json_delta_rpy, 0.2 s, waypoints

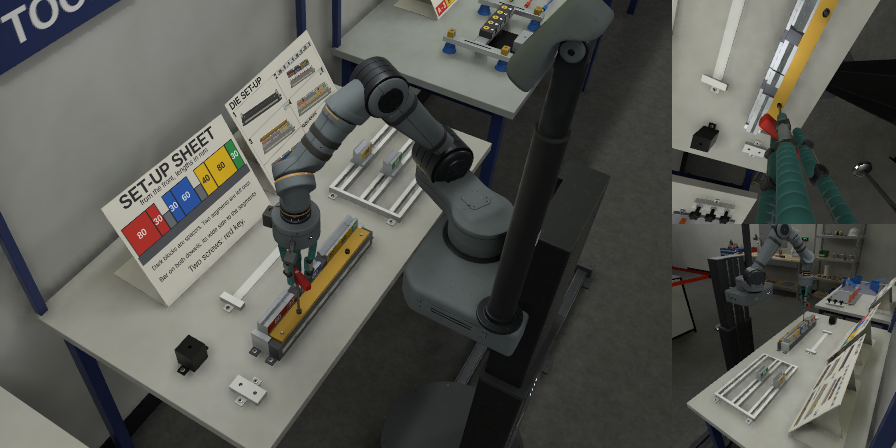R 379 221 1047, 0 1 -100, -36 -93 0, 27. Base. Camera -223 1033 2295, 36 -58 -73, -85 -53 0

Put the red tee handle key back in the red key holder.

{"arm": {"position": {"x": 1.2, "y": 1.9, "z": 19.0}, "rotation": {"roll": -0.4, "pitch": -0.3, "yaw": 1.0}, "grip": 0.13}}
